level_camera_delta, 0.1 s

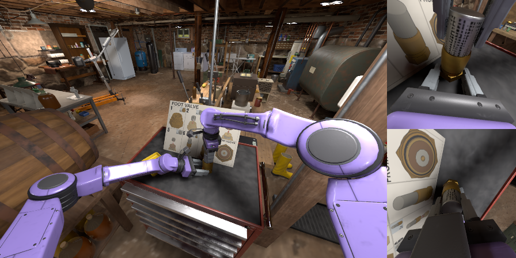R 73 463 433, 0 100 0, 14 0 -99, 44. L 55 545 429, 89 41 22, 24 0 -97, 51. Base. Camera 566, 0 57 82, 100 0 0

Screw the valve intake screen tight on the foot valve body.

R499500499500500500514 L500500501500499500490 B500500500
